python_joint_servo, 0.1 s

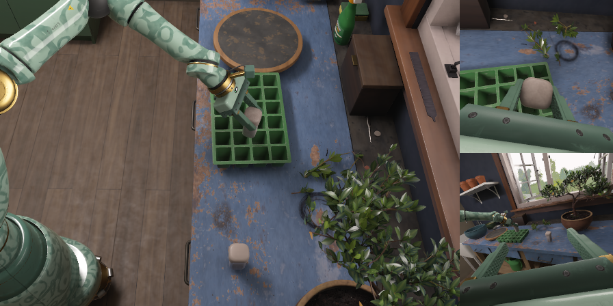R joints 43 29 -31 137 -133 59 -10, 400 3 1224, 36 93 -7, 93 -36 -2, 110. L joints 48 105 -68 88 -98 28 12, 401 719 1034, 62 30 -73, 44 -90 1, 48. Torso joints 365. Camera 810 151 1995, -34 40 -85, 71 70 4
right.servo_j([0.743, 0.512, -0.535, 2.392, -2.323, 1.036, -0.178])
right.gripper.move(0.110)
left.servo_j([0.837, 1.839, -1.182, 1.539, -1.702, 0.485, 0.205])
left.gripper.move(0.048)
torso.move(0.365)

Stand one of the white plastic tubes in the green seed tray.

right.servo_j([0.744, 0.512, -0.535, 2.395, -2.325, 1.038, -0.175])
left.servo_j([0.801, 1.856, -1.182, 1.498, -1.842, 0.501, 0.446])
left.gripper.move(0.037)
